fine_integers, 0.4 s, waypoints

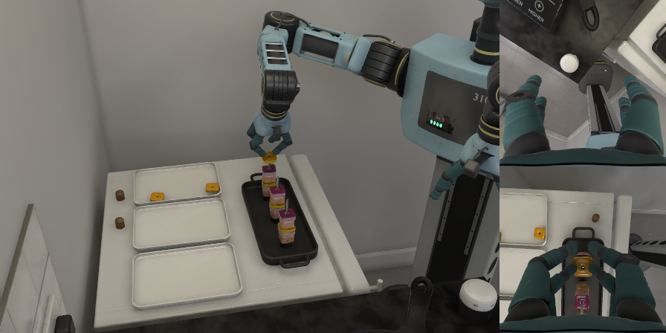R 354 -361 159, -22 -34 -91, -84 54 0, 13, tips 19 -14 131, 19 15 131, -19 16 131, -19 -17 131. L 399 164 284, 0 0 -100, 0 -100 0, 112, tips 19 66 131, 19 -66 131, -19 -66 131, -19 66 131. Base. Camera 1164 384 837, -59 -59 -56, -70 71 -1
35446,-36081,15862,13290,-24206,2794,1320,1858,-1438,13100,1857,1502,13113,-1857,1643,13091,-1857,-1673,13068,39868,16372,28368,-31398,-4,34,11170,1856,6611,13104,1857,-6605,13105,-1857,-6606,13105,-1857,6614,13101,0,0,0

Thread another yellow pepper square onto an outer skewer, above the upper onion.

35362,-36006,12318,13288,-24207,2791,0,1858,-577,12756,1857,143,12618,-1857,283,12585,-1857,-484,12669,39838,16394,28373,-31406,-4,33,11170,1856,6610,13104,1857,-6605,13106,-1857,-6606,13105,-1857,6614,13101,8,-3,-1
